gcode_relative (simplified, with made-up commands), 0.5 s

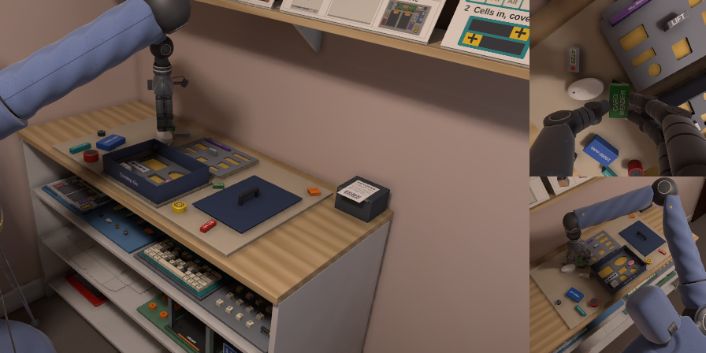R 740 59 109, 1 1 -100, -38 -92 -1, 27, tips 0 -23 176, 15 25 178, -15 26 178. Base. Camera 12 -1432 782, 55 69 -47, 80 -59 7

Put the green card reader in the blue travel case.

G91 G1 X-70.5 Y-111.3 Z4.1 A-0.4 B0.0 C-29.9 S11.9
